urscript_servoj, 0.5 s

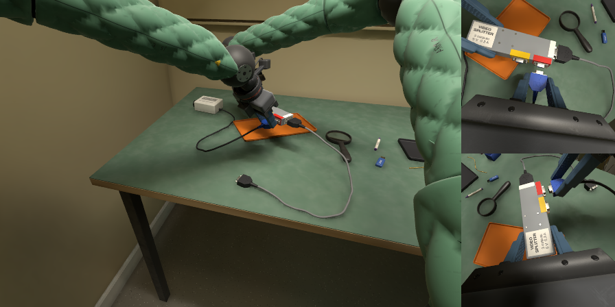R joints -55 145 36 79 133 -112 10, 776 -417 912, -68 -16 -71, -23 97 0, 50. L joints 124 -1 -114 96 -64 30 12, 660 -378 918, 14 -56 -82, -97 -24 0, 33. Torso joints 446. Camera 144 -40 1223, 75 -33 -57, -40 -92 0
servoj([-0.9589, 2.5276, 0.6352, 1.3751, 2.3240, -1.9616, 0.1660]) # right
rq_move(140) # right
servoj([2.1578, -0.0183, -1.9942, 1.6842, -1.1251, 0.5319, 0.2123]) # left
rq_move(179) # left
set_torso([0.446])

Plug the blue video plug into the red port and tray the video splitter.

servoj([-0.9604, 2.5295, 0.6348, 1.3722, 2.3258, -1.9664, 0.1652]) # right
rq_move(163) # right
servoj([2.1456, -0.0250, -1.9841, 1.6669, -1.1186, 0.5450, 0.1937]) # left
rq_move(255) # left
